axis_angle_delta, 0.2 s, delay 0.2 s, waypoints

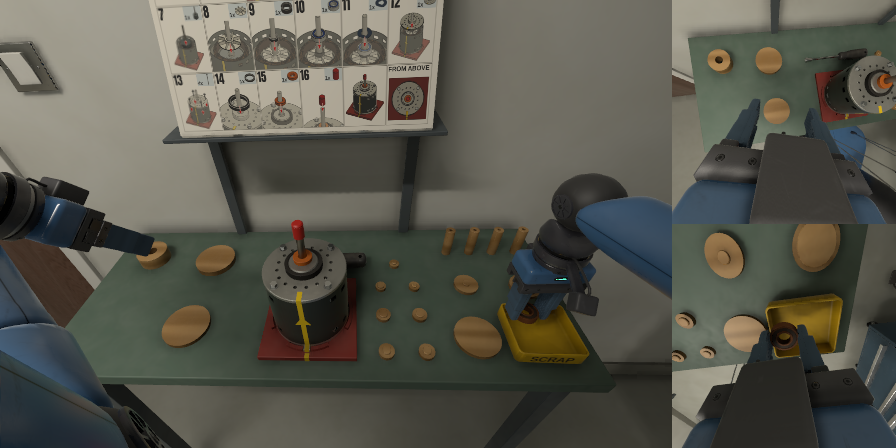R 412 -181 844, 0 1 -100, -5 -100 -1, 38. L 453 445 1026, 53 -22 -82, -39 -92 0, 66. Base. Camera 106 140 1314, 77 -1 -64, -5 -100 -5

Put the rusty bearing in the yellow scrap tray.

right position: -1.7 -2.6 0.0; rotation: -0.10 0.02 -0.99 2.2; gripper: 0.0
left position: 0.1 0.1 -0.1; rotation: -0.60 0.80 -0.07 0.1
base: 0.0 0.0 0.0
